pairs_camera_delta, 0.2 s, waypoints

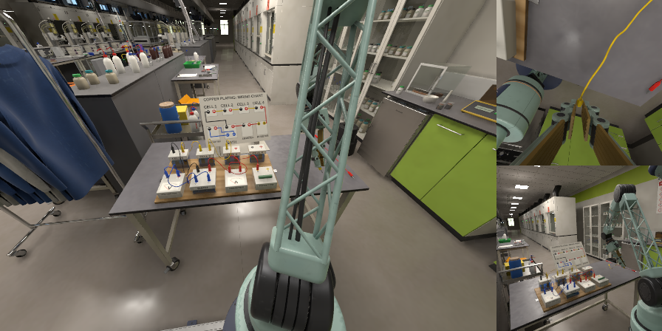R 343 -16 796, 22 97 13, 93 -25 28, 12. Base. Camera 645, 0 -78 -63

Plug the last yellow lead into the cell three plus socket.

position x=-97 y=-23 z=-28 rotation rx=+12.5 ry=-10.1 rz=+0.8 grip=-12 | base forward=+0 left=+0 turn_left=+0.0
